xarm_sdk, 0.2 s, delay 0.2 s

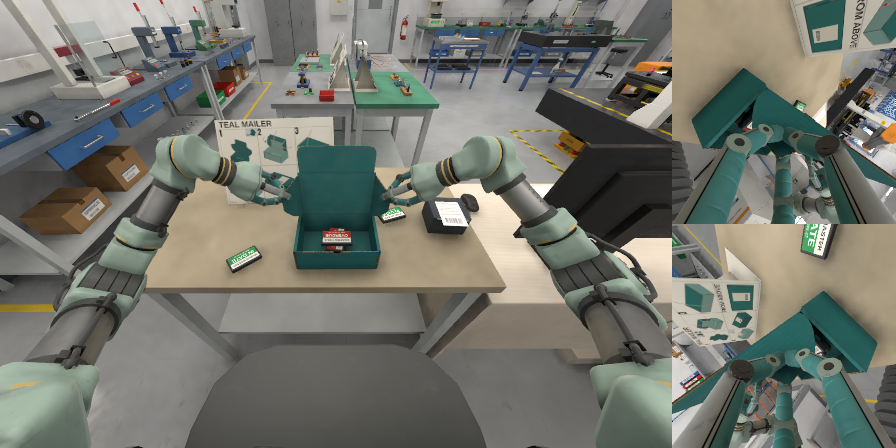R 600 -144 191, 36 64 -68, -91 7 -41, 2, tips 0 -5 147, 7 4 146, -11 7 148. L 600 141 193, 36 -64 -68, 91 7 42, 2, tips 0 6 146, 8 -3 146, -10 -7 147. Base. Head 0 45. Camera 108 0 579, 70 0 -71, 0 -100 0
right.set_servo_cartesian([600.3, -144.1, 191.1, -149.0, 37.4, -74.4])
right.set_gripper_position(10)
right.move_thumb(0.0, -5.1, 146.9)
right.move_index(7.4, 3.9, 146.1)
right.move_middle(-10.9, 6.9, 147.7)
left.set_servo_cartesian([599.9, 141.2, 193.4, 148.5, 37.2, 74.1])
left.set_gripper_position(10)
left.move_thumb(0.0, 5.6, 146.4)
left.move_index(7.9, -3.4, 146.3)
left.move_middle(-10.1, -7.0, 146.9)
base.move(0.0, 0.0, 0.0)
head.move(-0.1, 45.0)

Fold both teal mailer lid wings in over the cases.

right.set_servo_cartesian([589.4, -119.6, 189.2, -150.0, 45.9, -93.3])
right.set_gripper_position(2)
right.move_thumb(0.0, 3.2, 142.4)
right.move_index(-1.2, -0.7, 141.3)
right.move_middle(-0.3, 0.0, 141.8)
left.set_servo_cartesian([589.8, 116.2, 191.7, 148.9, 45.8, 92.9])
left.set_gripper_position(0)
left.move_thumb(0.0, -1.3, 143.1)
left.move_index(-0.8, 0.2, 141.6)
left.move_middle(-2.1, 2.0, 141.9)
base.move(-0.1, 0.0, 0.0)
head.move(0.0, 45.0)
